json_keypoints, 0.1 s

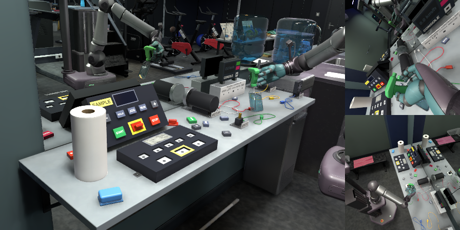R 496 -132 207, 33 93 -16, 84 -37 -40, 35, tips 14 22 124, 21 72 125, 4 73 126, -12 66 122, -28 68 109. Base. Camera 126 1178 514, 48 -80 -36, -85 -53 5
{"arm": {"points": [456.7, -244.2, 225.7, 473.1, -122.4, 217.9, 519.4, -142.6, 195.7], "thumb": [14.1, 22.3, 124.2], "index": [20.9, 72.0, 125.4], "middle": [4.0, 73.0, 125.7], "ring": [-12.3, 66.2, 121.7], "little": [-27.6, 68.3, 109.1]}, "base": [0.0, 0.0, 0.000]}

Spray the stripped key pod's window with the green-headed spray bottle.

{"arm": {"points": [489.3, -178.1, 226.3, 481.4, -57.1, 216.9, 514.9, -63.0, 196.3], "thumb": [17.1, 31.0, 123.2], "index": [20.7, 68.4, 125.2], "middle": [4.2, 69.4, 124.9], "little": [-27.5, 68.2, 109.1]}}
